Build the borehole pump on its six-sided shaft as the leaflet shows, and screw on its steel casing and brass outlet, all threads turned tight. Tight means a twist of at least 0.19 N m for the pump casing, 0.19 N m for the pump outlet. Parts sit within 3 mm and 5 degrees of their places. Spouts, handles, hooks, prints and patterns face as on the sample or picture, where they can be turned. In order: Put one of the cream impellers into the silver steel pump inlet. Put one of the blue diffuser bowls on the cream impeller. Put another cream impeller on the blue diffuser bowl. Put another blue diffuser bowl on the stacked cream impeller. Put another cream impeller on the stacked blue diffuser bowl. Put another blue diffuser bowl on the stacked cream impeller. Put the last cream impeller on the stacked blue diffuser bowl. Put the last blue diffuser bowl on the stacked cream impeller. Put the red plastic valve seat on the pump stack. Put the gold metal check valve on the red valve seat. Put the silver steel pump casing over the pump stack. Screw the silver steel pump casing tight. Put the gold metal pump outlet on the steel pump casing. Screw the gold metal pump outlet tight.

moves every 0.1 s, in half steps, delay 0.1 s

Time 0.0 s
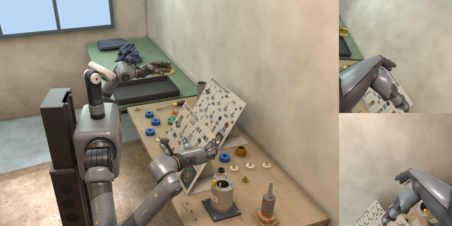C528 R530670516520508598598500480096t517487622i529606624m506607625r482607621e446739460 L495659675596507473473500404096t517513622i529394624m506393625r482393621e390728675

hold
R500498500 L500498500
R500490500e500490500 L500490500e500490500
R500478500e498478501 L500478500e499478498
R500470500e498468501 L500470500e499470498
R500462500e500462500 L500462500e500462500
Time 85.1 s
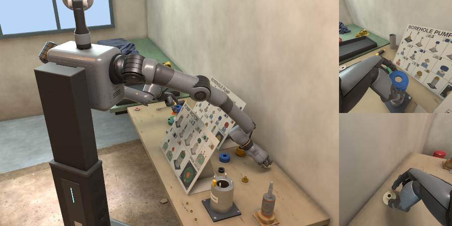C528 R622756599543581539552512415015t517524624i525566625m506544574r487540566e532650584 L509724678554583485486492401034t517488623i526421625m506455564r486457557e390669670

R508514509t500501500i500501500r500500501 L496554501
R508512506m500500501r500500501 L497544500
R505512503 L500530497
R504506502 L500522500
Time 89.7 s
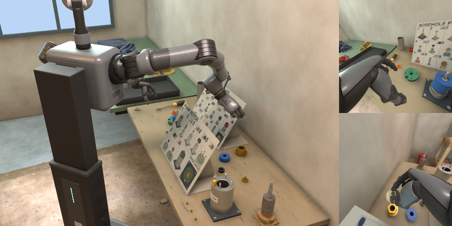C528 R587701631550581531537512408002t517535623i525561624m506545564r486543556e538604577 L469714700536592487464501407049t516499624i528409625m506456575r487459566e355655686

R416468559500508500500 L417470550510518512500e431434507
R415470560500508500500 L417468550510518512500e434432502
R416470559500508500500 L417470550510518512500e437432495
R415472560500508500500 L417468550510518512500e443432490
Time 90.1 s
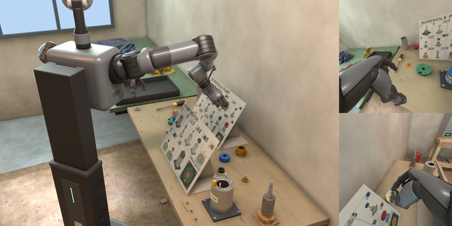C528 R566692646552581527531512406002t517534623i525561624m506545564r486543556e537602588 L448706713525597491450504414049t516499624i528409625m506456575r487459566e336637687

R413472558500508500500 L417468550510516512500e446434485
R413472558500508500500 L417470550510516512500e451436481
R416472559500508500500 L415472551510518512500e457438479
R416472559500508500500 L415478551511518514500e461442478
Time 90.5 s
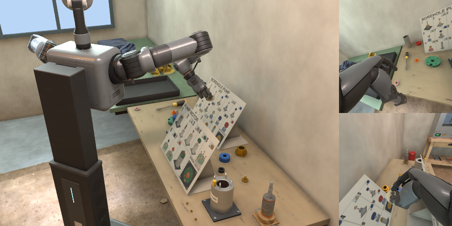C528 R549687657553581524526512404002t517534623i525561624m506545564r486543556e534601598 L431701723516599495440506420049t516499624i528409625m506456575r487459566e327626684

R413476558500506500500 L415482554511516514500
R412490554500508500500 L416488556510516512500
R409508549501508502500 L416496559510518512500
R412534538501508502500 L416500559510518512500
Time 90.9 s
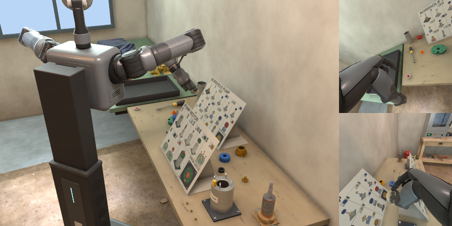C528 R530683669555581521520512403002t517534623i525561624m506545564r486543556e528603614 L412697735506600502429506429049t516499624i528409625m506456575r487459566e320615679

R422558525500508500500 L416500559510516512500
R429574514500508500500 L419500559511516514500
R434584508500508500500 L419502559511518514500
R441584504503506500500 L421502555510516512500
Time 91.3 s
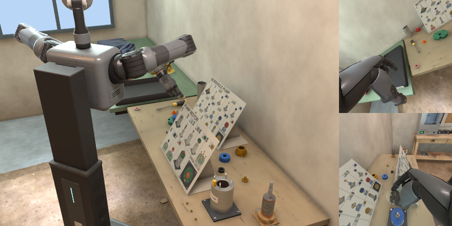C528 R512697674556581517513511402002t517534623i525561624m506545564r486543556e519613627 L393697749497599510420503440049t516499624i528409625m506456575r487459566e317609675

R446580503503506500500 L424502552510516512500
R456564503 L437500544509514511500e507486502
R470542501500502500500 L457500530506508508500
R484522500 L477500516504504505500
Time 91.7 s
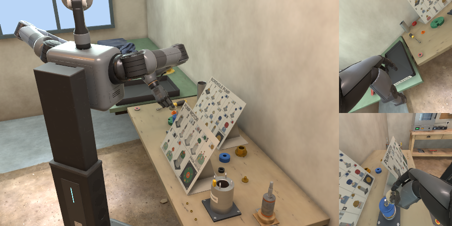C528 R501713675557581515509512401002t517534623i525561624m506545564r486542556e511626635 L377698760491598517414501449049t516499624i528409625m506456575r487459566e318606676

R494510499501502502500 L493500504
R499504498
hold
hold
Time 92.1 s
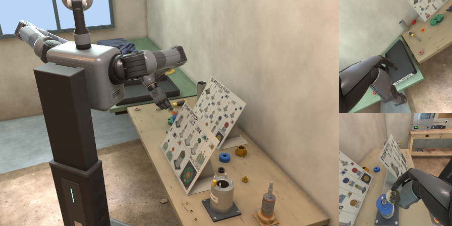C528 R500715675557581515508512401002t517534623i525561624m506545564r486543556e509629636 L376698761490598518414500450049t516499624i528409625m506456575r487459566e318606676

hold
R514496507497500500500
R530494514494504499500
R540498517493506501500
R538506515493504501500
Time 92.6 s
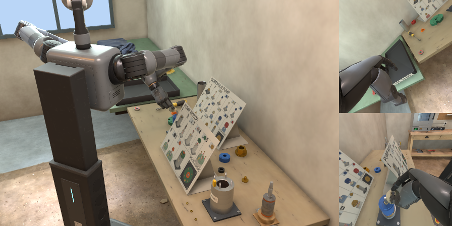C528 R503714676557581512507510401002t517534623i525561624m506545564r486542556e509629636 L376698761490598518414500450049t516499624i528409625m506456575r487459566e318606676

R523514509497502500500t502510497
R505518503
R498518501
R499518498
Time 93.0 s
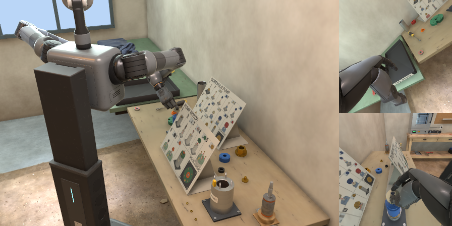C528 R508717679557582508504507400002t517534623i525561624m506545564r486543556e507631636 L376698761490598518414500450049t516499624i528409625m506456575r487459566e318606676

R499518498
R500520500
R502522499
R500522500
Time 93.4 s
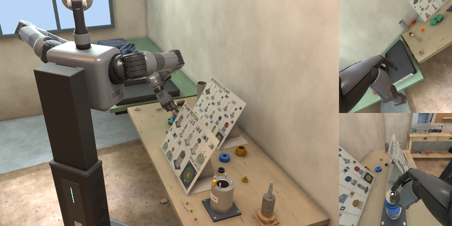C528 R508721679557582508504507400002t517534623i525561624m506545564r486542556e506634637 L376698761490598518414500450049t516499624i528409625m506456575r487459566e318606676

R500518500
R499514498
R499508498
hold
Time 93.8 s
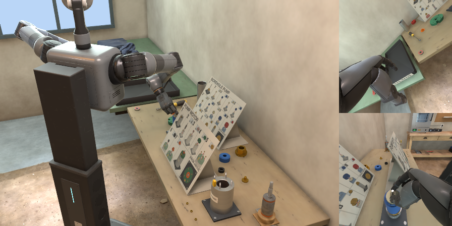C528 R508725679557582509504507400002t517534623i525561624m506545564r486543556e504637637 L376698761490598518414500450049t516499624i528409625m506456575r487459566e318606676

hold
R500500500 L500500500
hold
hold
hold
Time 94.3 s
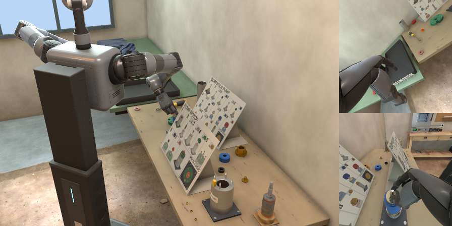C528 R508725679557582509504507400002t517534623i525561624m506545564r486543556e504637637 L376698761490598518414500450049t516499624i528409625m506456575r487459566e318606676

R500500500
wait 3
R500502500t500507498i499492497
R500504500t500502499i500498499
Rt500499500i500501500
R499500498t500498500i500501500
R490488498t500498500i500502500
R485472497t500498500i500502500
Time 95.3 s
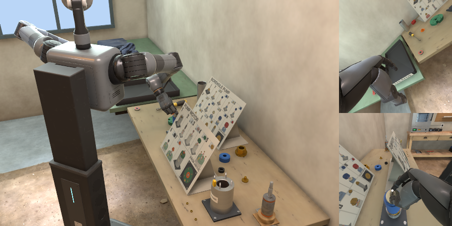C528 R508725679557582509505508400005t517533623i525562624m506545564r486543556e504637637 L376698761490598518414500450049t516499624i528409625m506456575r487459566e318606676

R487452500498500501500t500493500i501506500m500499502r500499502
R499438506t500487500i501512500m500499506r500499505
R535438518499500506500t500483501i502516501m500500506r500498507
R573446528498498510500t500481501i502518501m500500506r500498506
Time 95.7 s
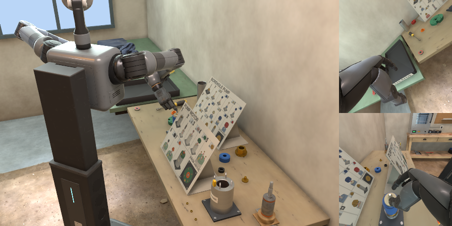C528 R506716679556582509505507400015t517525623i526569624m506544566r487542559e507631637 L376698761490598518414500450049t516499624i528409625m506456575r487459566e318606676

R592450533496498508500t500481500i502518500m500500505r500499505
R595452531496498508500t500484500i502515500m500499504
R595456521498498510500i501508500m500500503
R594460508498496510500r500500501
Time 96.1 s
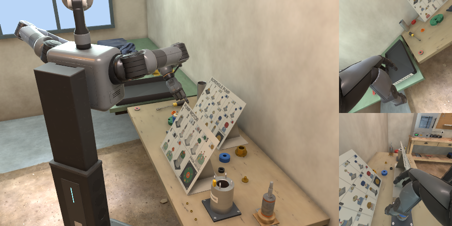C528 R523704685550586507506505400049t517502624i528592625m506544573r487540566e512624634 L376698761490598518414500450049t516499624i528409625m506456575r487459566e318606676

R594476479498496510500
R590494452498496510500
R579512430498498510500
R565522418498498510500
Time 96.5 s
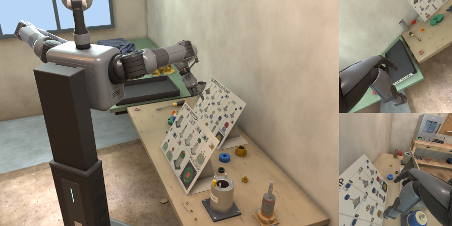C528 R544699682543590507508504400056t517498624i528595625m506544575r487540566e520620627 L375698761490598518414500450049t516499624i528409625m506456575r487459566e318606676

R554530414498498510500
R547538415498498510500
R539548416498498510500
R532556416498498510500
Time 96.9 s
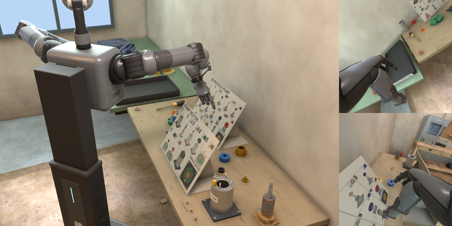C528 R556706663536593506509503400055t517498624i528595625m506544575r487540566e530618613 L376698761490598518414500450049t516499624i528409625m506456575r487459566e318606676

R526564419498498510500
R520568421498496510500
R517570424499496508500
R517570424499498508500
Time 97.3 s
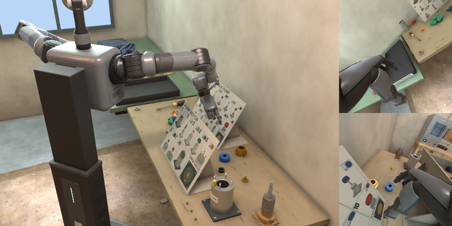C528 R562720646529596505512502401055t517498624i528595625m506544575r487540566e535622602 L376698761490598518414500450049t516499624i528409625m506456575r487459566e318606676

R517570424498498510500
R517568424498498510500
R517566426498498510500
R515560433499498508500
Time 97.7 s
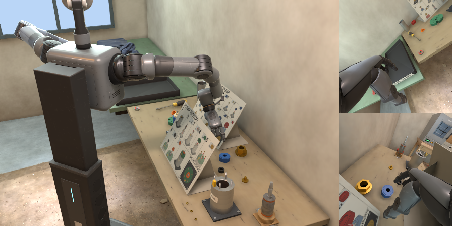C528 R567738627521598504513501401055t517498624i528595625m506544575r487540566e537629593 L376698761490598518414500450049t516499624i528409625m506456575r487459566e318606676

R510544453499498506500
R504526471
R501512486
R502506493498500501500
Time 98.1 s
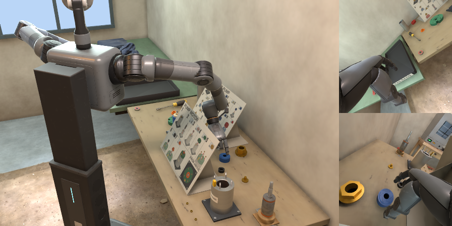C528 R569747617517598504514501401055t517498624i528595625m506544575r487540566e537632590 L376698761490598518414500450049t516499624i528409625m506456575r487459566e318605676

hold
hold
hold
R502516499t500503500i500496500
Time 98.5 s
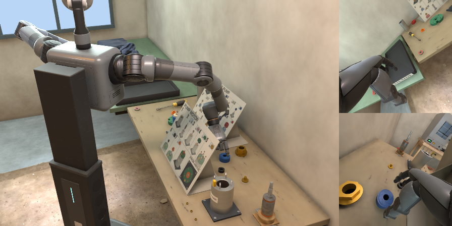C528 R569747617517599503514501401055t517498624i528595625m506544575r487540566e537633591 L376698761490598518414500450049t516499624i528409625m506456575r487459566e318606676

R503534500
R504544499t500503500
R507548499t500503500i500497500
R506540501i500496500
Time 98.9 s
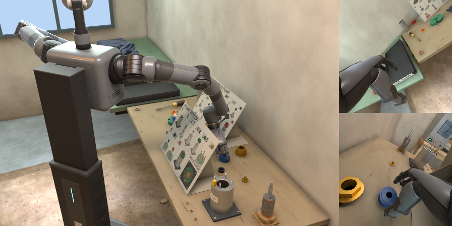C528 R570756617517599503514501401049t517502624i528591625m506544575r487540566e534641594 L376698761490598518414500450049t516499624i528409625m506456575r487459566e318606676

R504526502t500503500
R503512500t500499500i500501500
Rt500504500i500496500m500500499r500500499
Rt499500500i500499500m500499500r500501500
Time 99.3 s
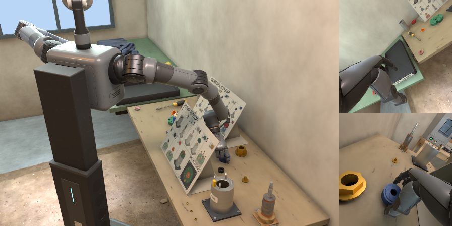C528 R571760617517599503514501401046t517503624i527588625m506544575r487540566e532644595 L376698761490598518414500450049t516499624i528409625m506456575r487459566e318605676

hold
Rt500499500i500499500m500500501r500500501
Rt500506500i499493500
R500500500t500509500i499491500
Rt500509500i500496500
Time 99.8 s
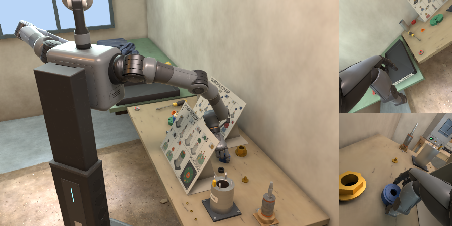C528 R571760617517599503514501401037t517509624i527581625m506544575r487540567e532644595 L376698761490598518414500450049t516499624i528409625m506456575r487459566e318606676

Rt500499500
Rt501500500i500495499m500500499r500500499
Rt501505500i499489499m500500497r500500497
Rt501510499i499487498
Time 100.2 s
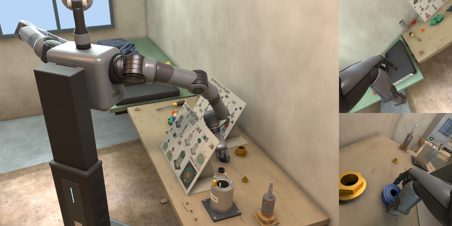C528 R571760617517599503514501401036t517509624i526579625m506544575r487540566e532644595 L376698761490598518414500450049t516499624i528409625m506456575r487459566e318606676

Rt500511499i499490498m500500497r500500497
R500488500t501514499i499488498m500500497r500500497
R500472500t501515499i499487498m500500497r500500497
R501448502t502514499m500500497r500500497
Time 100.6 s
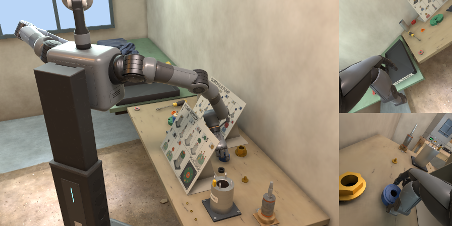C528 R571757617517599503514501401035t515510624i526577625m506544570r487540562e533642594 L376698761490598518414500450049t516499624i528409625m506456575r487459566e318606676

R499426506m500500497r500500497
R497408513
R496400517500500500500t503514499m500500497r500501498e515422477
R497396518500498500500
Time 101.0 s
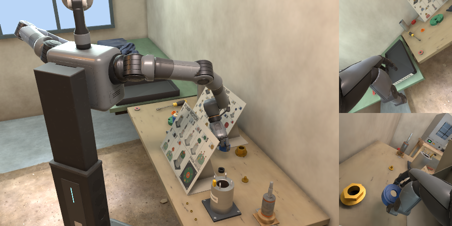C528 R570741619517598504515501401034t515510624i526577625m506544567r487540559e537631590 L376698761490598518414500450049t516499624i528409625m506456575r487459566e318606676

R497396521m500500497r500501498
R497398521
R497398521
R495398519m500501499r500501499
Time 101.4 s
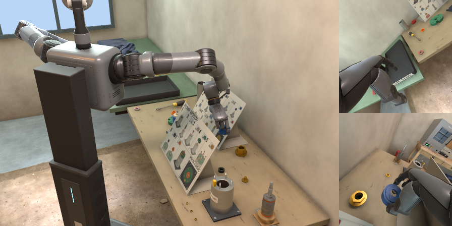C528 R569717623517598504516501401034t516510624i526577625m506544564r487542557e539616584 L376698761490598518414500450049t516499624i528409625m506456575r487459566e318605676

R495396519500498500500
R492398522
R482402522
R459416526
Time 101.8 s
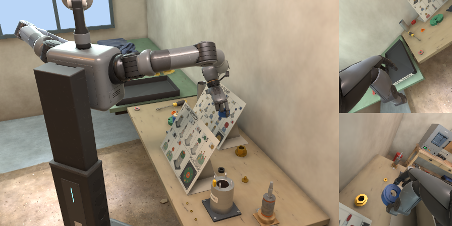C528 R567692628517598505517502401035t516510624i526577625m506545563r486542556e538604576 L376698761490598518414500450049t516499624i528409625m506456575r487459566e318605676

R435436528498498501500
R413464530
R401490527e499496527
R397504525e498496538
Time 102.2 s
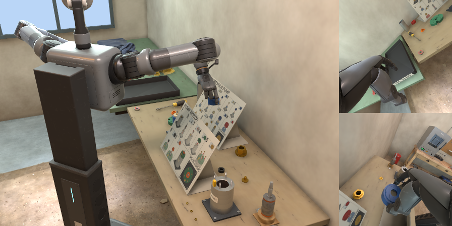C528 R552683633517598505518502402035t516510624i526577625m506545563r486542556e537602577 L376698761490598518414500450049t516499624i528409625m506456575r487459566e318605676

R397510525500498500500
R397510523
R398510521
R397510523
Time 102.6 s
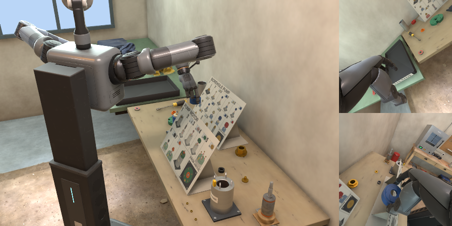C528 R529685638517598505519501402035t516510624i526577625m506545563r486542556e537602586 L376698761490598518414500450049t516499624i528409625m506456575r487459566e318606676

R397512525
R404522535501498502500
R416534546e476526582
R436548558e467532586
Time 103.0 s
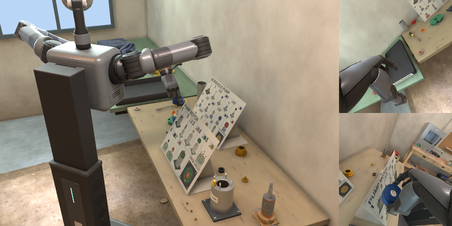C528 R507689645517598505520501402035t516510624i526577625m506545563r486542556e534607601 L376698761490598518414500450049t516499624i528409625m506456575r487459566e318606676

R456558570500498500500
R479568575
R494570575501498502500
R502570571
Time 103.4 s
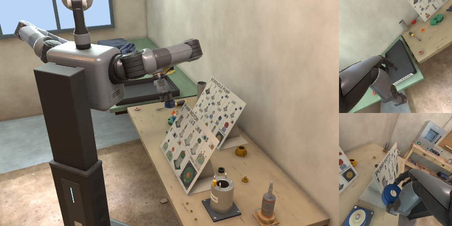C528 R499702661517598504521500402035t516510624i526577625m506545563r486542556e526616619 L375698761490598518414500450049t516499624i528409625m506456575r487459566e318605676

R503562567503498500500
R502544550
R501526530
R504514515
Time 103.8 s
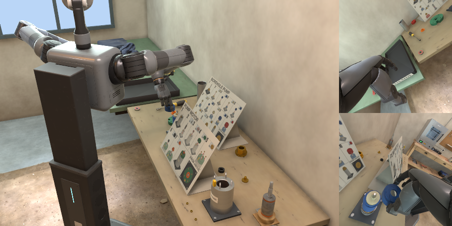C528 R498714673517598504521501402035t516510624i526577625m506545563r486542556e517625629 L376698761490598518414500450049t516499624i528409625m506456575r487459566e318605676

R504506505t504513499
R501502502
R501500502500498500500
hold
